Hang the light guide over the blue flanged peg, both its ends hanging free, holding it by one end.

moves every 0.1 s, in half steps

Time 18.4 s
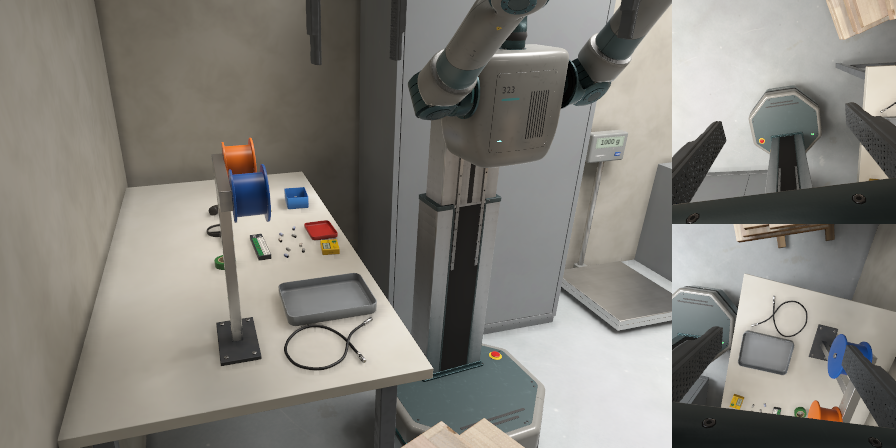C524 R508530474500600500407500464128e579498503 L640523497500600500407500464128e687478564

R502498504500500500495 L502498504
R503512506e507502501
R503534508500500500491e517500505
R505564510500498500500e532494513
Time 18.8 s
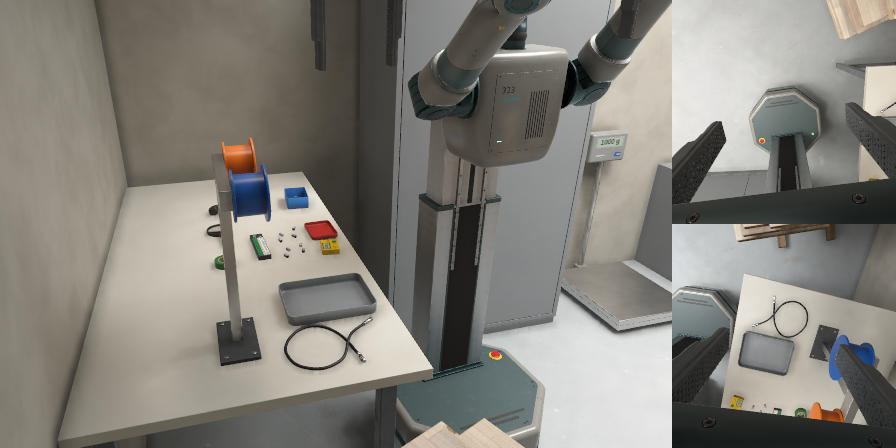C524 R508533474500600500407500464114e580498503 L640523497500600500407500464128e687479564

R505590513500498500489e539502508
R505610515e542522495
R506624517499498501489e542544481
R506632517499496501500e538556473
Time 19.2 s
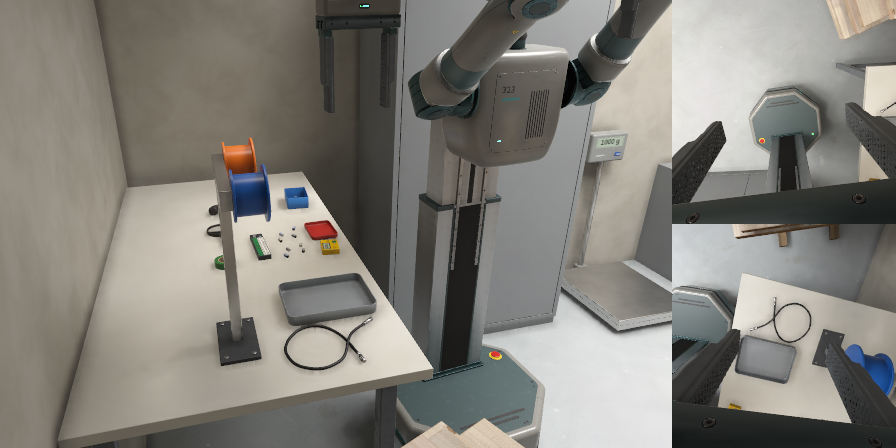C524 R509552476500600500407500463092e586500503 L640523497500600500407500464128e687478564

R508636518500496500489e535562470
R507636520e530564467
R507636522501498501489e525566469
R507634522
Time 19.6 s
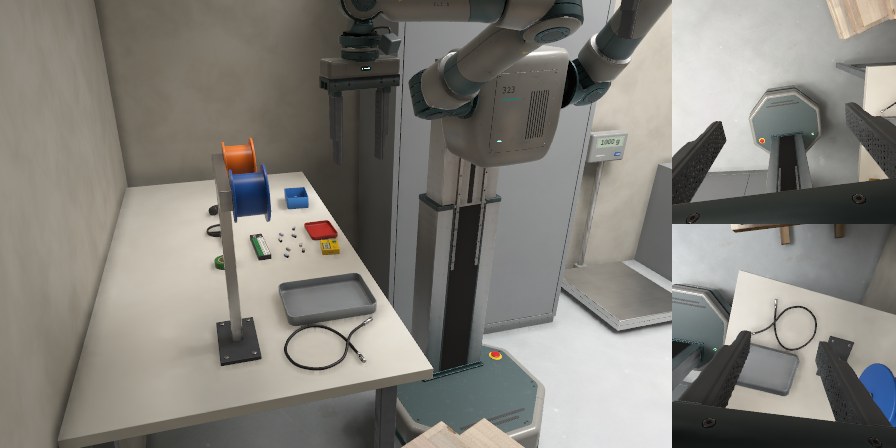C524 R510576478500600500408500461070e592510499 L640523497500600500407500464128e687478564

R507634522500496500489
R508634521
R507636520500496500489e511572470
R507636520e510574471
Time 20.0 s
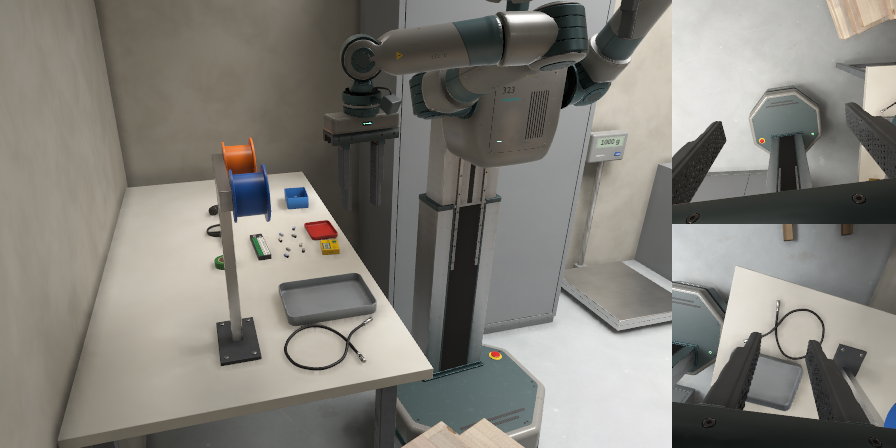C524 R511599481501600500409501459048e594521493 L640523497500600500407500464128e687479564

R505636518499498501490e506574473
R505636518499498501500
R505636518
R506636517500496500500
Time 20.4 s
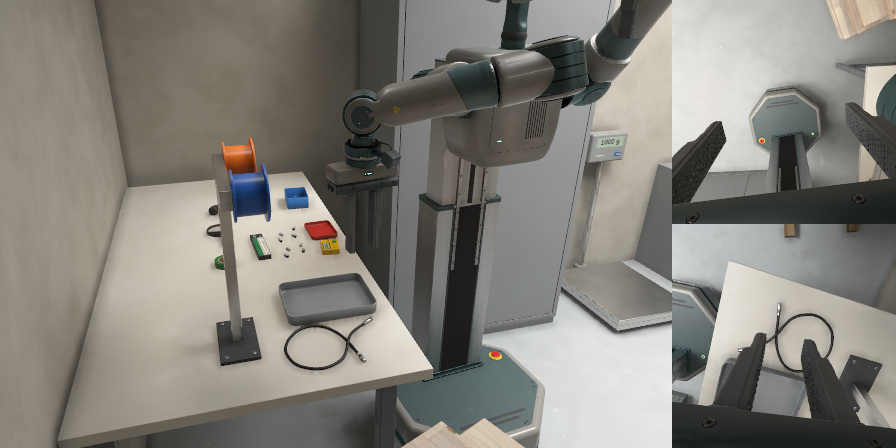C524 R511620483500600500409500458038e594534489 L640523497500600500407500464128e687478564

R505636515
R503636514500496500500
R505636513e491594483
R505636513499498501500e490594488
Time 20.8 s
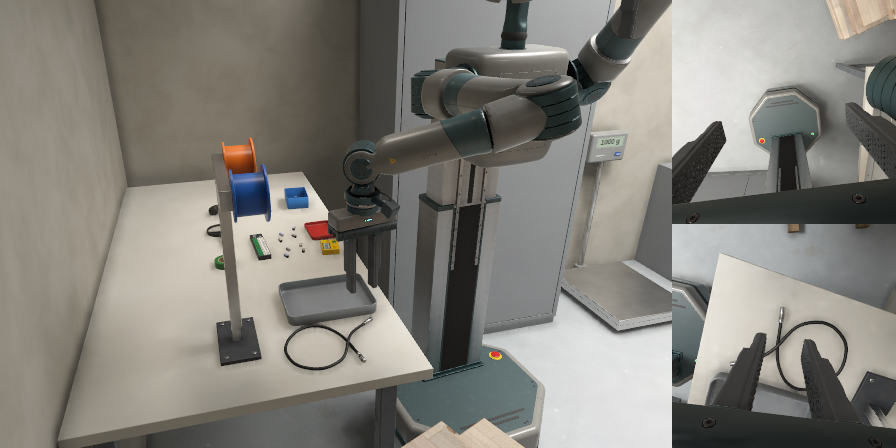C524 R512646486501600500410501456038e592550485 L640523497500600500407500464128e687478564

R505636510499498501500
R503634508499496501500
R502630507
R503618506
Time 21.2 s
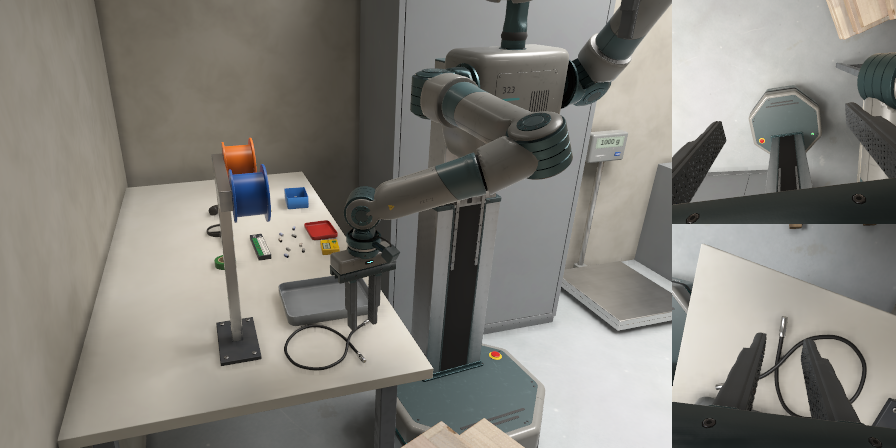C524 R512669487500600500411500455038e591567484 L640523497500600500407500464128e687478564

R502604504
R502584504
R500566503
R500544503
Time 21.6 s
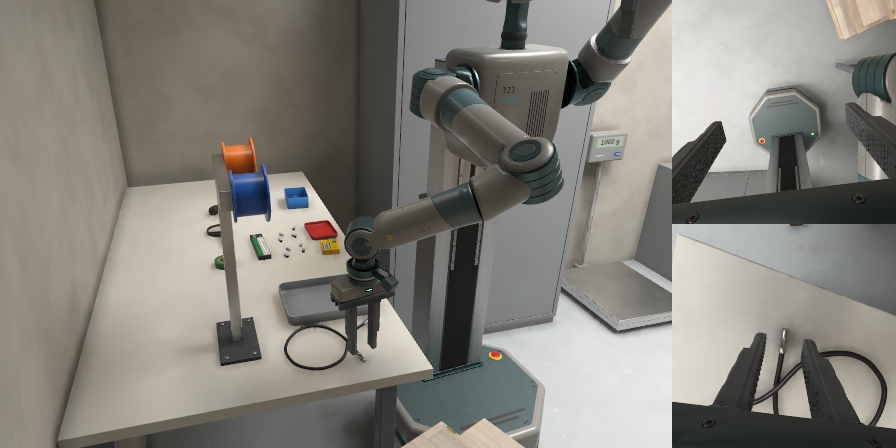C524 R512684487500600500411500455038e589579484 L640523497500600500407500464128e687478564

hold
hold
hold
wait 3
R502494504
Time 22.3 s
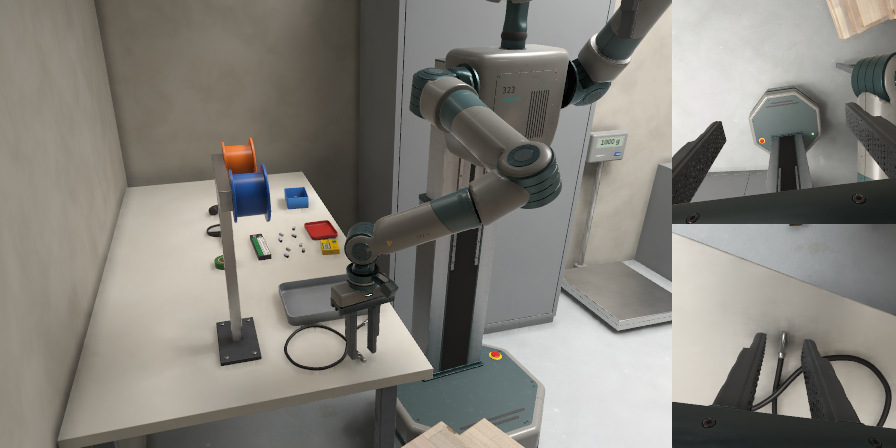C524 R512686487500600500411500455038e589581485 L640523497500600500407500464128e687478564

hold
hold
hold
R503498503500500500492
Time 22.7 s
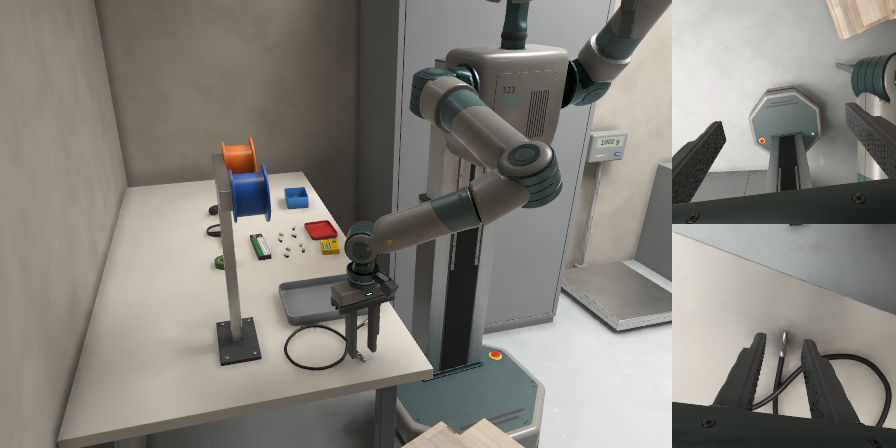C524 R513685487500600500411500455036e589581485 L640523497500600500407500464128e687478564

R501500501
R501506501500500500493
R500510503
R500512503
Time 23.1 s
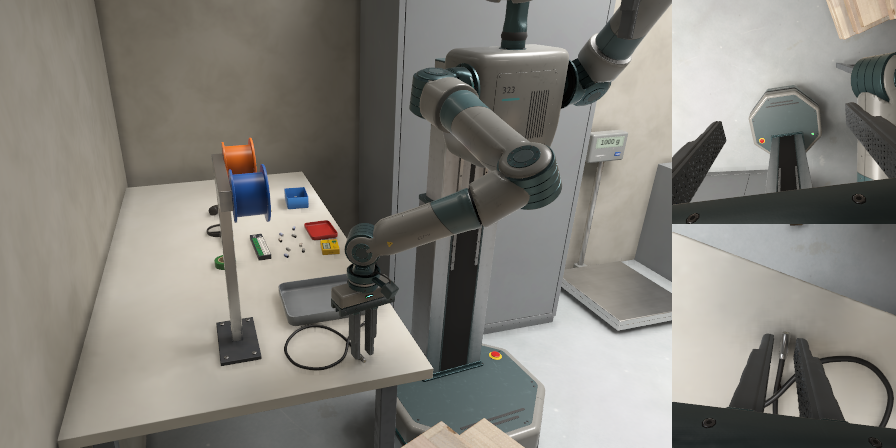C524 R513687487500600500411500455023e589582485 L640523497500600500407500464128e687478564

R499512501
R499512501
R499512501
R499512501
